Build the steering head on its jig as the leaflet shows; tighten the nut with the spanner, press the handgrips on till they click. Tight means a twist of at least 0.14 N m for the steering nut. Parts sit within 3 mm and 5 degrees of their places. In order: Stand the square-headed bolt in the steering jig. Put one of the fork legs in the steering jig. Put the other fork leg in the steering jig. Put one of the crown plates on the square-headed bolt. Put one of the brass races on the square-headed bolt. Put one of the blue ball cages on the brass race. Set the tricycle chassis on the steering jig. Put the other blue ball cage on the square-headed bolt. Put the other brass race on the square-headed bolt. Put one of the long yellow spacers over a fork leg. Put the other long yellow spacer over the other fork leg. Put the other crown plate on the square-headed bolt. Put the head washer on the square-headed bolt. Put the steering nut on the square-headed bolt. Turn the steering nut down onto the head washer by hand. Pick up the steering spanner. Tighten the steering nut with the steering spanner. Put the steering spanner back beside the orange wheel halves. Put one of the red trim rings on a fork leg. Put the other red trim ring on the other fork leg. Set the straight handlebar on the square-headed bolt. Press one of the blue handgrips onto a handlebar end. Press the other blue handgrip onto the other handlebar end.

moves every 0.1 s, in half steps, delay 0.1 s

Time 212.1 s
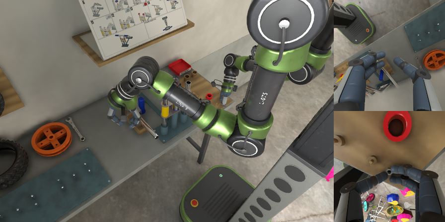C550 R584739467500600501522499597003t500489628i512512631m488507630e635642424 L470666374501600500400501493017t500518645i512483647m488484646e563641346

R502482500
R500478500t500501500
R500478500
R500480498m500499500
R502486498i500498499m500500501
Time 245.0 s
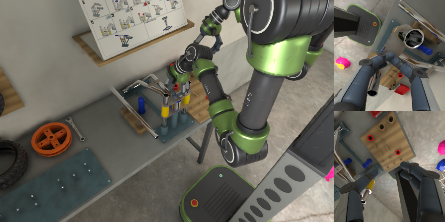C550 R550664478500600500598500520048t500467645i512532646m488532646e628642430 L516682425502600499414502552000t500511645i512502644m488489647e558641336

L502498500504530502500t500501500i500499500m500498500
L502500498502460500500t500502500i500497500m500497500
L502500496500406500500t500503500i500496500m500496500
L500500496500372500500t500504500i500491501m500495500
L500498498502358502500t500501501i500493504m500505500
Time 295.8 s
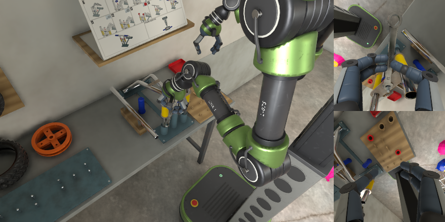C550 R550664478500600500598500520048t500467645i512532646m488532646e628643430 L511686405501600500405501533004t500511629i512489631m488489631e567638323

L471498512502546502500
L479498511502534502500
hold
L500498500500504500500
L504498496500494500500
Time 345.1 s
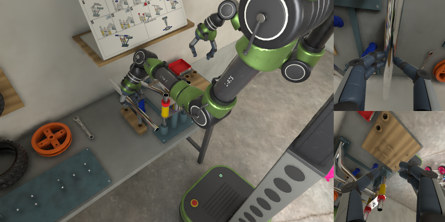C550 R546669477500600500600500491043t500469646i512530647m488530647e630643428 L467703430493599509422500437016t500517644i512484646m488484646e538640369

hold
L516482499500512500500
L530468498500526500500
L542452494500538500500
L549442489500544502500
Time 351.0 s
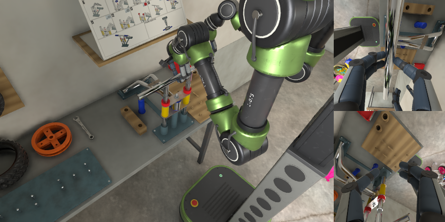C550 R546669477500600500600500491043t500469646i512530647m488530647e630643429 L516656424509599507438500578016t500517644i512484646m488484646e559642339

L502512498
hold
hold
hold
hold
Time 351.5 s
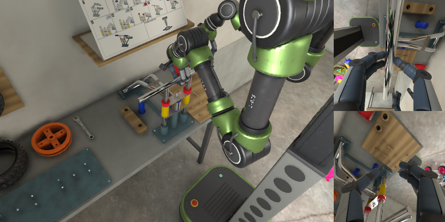C550 R546669477500600500600500491043t500469646i512530647m488530647e630643429 L516660424509599508438500578016t500517644i512484646m488484646e560642338

R496512498504490506500 L500498498
R490526497509478511500 L500500498
R486538495513466517500
R482542495515462519500 L502502498t500486495i500514495m500514495
R482542495515460521500 L502500498t500495498i500505498m500505498
R482542495515458521500 L502496498t500501500i500499500m500499500
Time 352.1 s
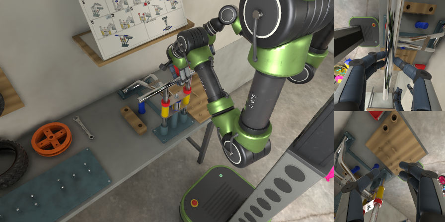C550 R543674477492600505600508506043t500469646i512530647m488530647e633643426 L516660424509599508438500578016t500517644i512484646m488484646e560642338

R482542493515458521500 Lt500502500i500498500m500498500
R484542493515458521500 Lt500503500i500497500m500497500
R484540491515458521500 Lt500504500i500496500m500496500
R486538491515458521500 L502494498t500507500i500492500m500492500
R487538489515458523500 L502476498t500505501
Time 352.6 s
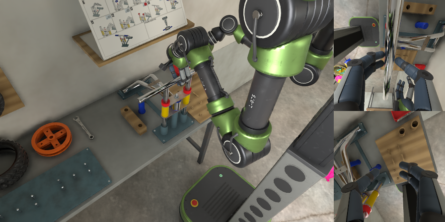C550 R539683476476596511591519536043t500469646i512530647m488530647e637643424 L516659424509599508438500578023t500521645i512481646m488481646e560642338

R487536489515458523500 L500454498t500504501
R485534489515458523500 L488442495500492500500t500505501i500494500m500494500
R485534489515458521500 L475442491500482500500
R487534487515458521500 L457452483500468500500t500504500
R487534485515458521500 L441464479500458500500t500502500
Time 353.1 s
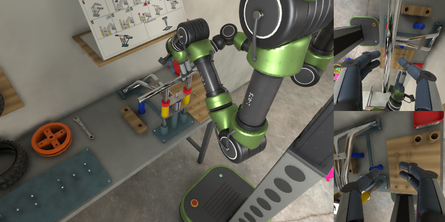C550 R536690474459590511573526563043t500469646i512530647m488530647e637643423 L515652424509599508435499576041t500529646i512472646m488471647e558642342

R489532483515458521500 L433470474500454500500
R489532481515460523500 L429474472500452500500
R489532481515460523500 L429474472500450500500
R489532481515458521500 L429474472498450500500
R489532481515458521500 L429474472498450500500
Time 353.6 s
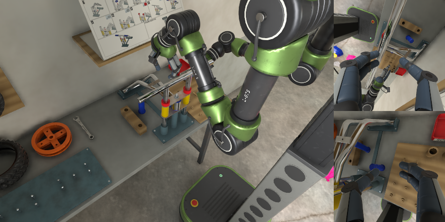C550 R533697471443582505547527584043t500469646i512530647m488530647e635643424 L501645419506599511415500552044t500531646i512470646m488470647e554643349

R489532479515458521500 L429476474498450502500
R491532477515458521500 L429476474500450502500
R491532477515458521500 L431476474500450502500
R491532475515458521500 L437478476500456502500
R489532475517458521500 L449482479498464500500
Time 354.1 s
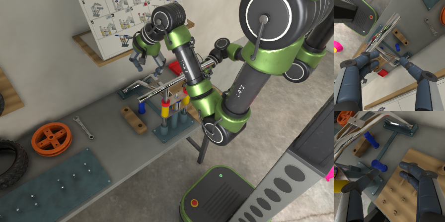C550 R530704467431573495517522596043t500469646i512530647m488530647e631643429 L487640414502599512402500519044t500531646i512470646m488470647e547642357

R492534473517458521500 L467488486498476500500
R492534473517460521500
R492534471515460521500
R492532471515460519500
R494530472515460519500
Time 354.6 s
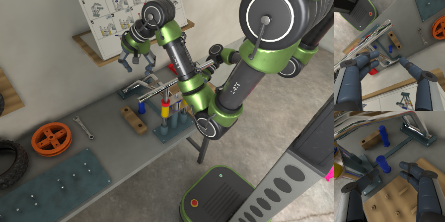C550 R527711461424563482486511598043t500469646i512530647m488530647e625642434 L479638412501599512400500502044t500531646i512470646m488470647e542642361

R496528474513464517500
R497518482509476511500
R499510490
hold
hold
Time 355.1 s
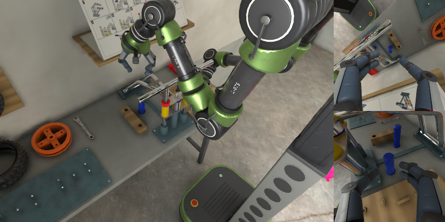C550 R526716457423557471464500593043t500469646i512530647m488530647e618641440 L479638412500599511400500502044t500531646i512470646m488470647e542642361

hold
hold
R484512493t500501500i500499500m500499500
R469524486
R457532482
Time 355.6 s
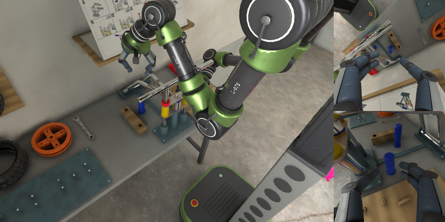C550 R526717456424557470464500593043t500469646i512530647m488530647e618641440 L480638412500599511400500502044t500531646i512470646m488470647e542642361

R457532480t500504500i500495500m500495500
R461530484t500505500i500494500m500495500 L502498498
R469526486502500500500t500505500i500494500m500494500
R480516491t500505500i500494500m500494500
R490506493t500505500i500494500m500495500
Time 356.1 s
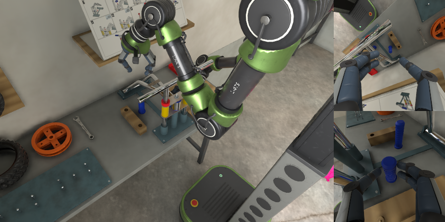C550 R517723453423557470464500593033t500474645i512524647m488525647e608638445 L479638412500599511400500502044t500531646i512470646m488470647e542642361

Rt500505500i500494500m500494500
Rt500500499i500499499m500498500
R502500498t500511496i500490496m500491497
Rt500523490i500482492m500483493
Rt500531485i500476490m500477490
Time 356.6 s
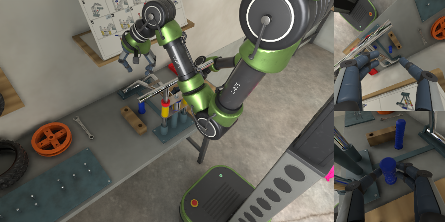C550 R516724452424557471464500593026t500477645i512520647m488520647e606637446 L480638412500599511400500502044t500531646i512470646m488470647e542642361

Rt500529486
R502490498
R502482498i500476490
R502478498
R502480498
